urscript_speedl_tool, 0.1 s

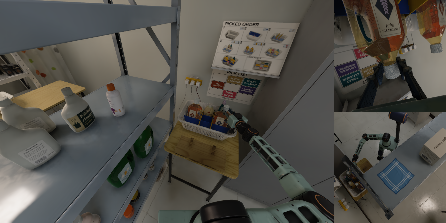R 447 578 709, -9 12 99, -100 -1 -9, 38. Base. Head 0 40. Camera 1537, 0 65 76, 100 0 0

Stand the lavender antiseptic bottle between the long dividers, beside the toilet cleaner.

speedl(in_tool([0.007, -0.002, 0.001, 0.00, 0.00, 0.00]), a=5)
rq_move(255)
set_base([0.000, 0.000, 0.00])
set_head([0.00, 0.00])
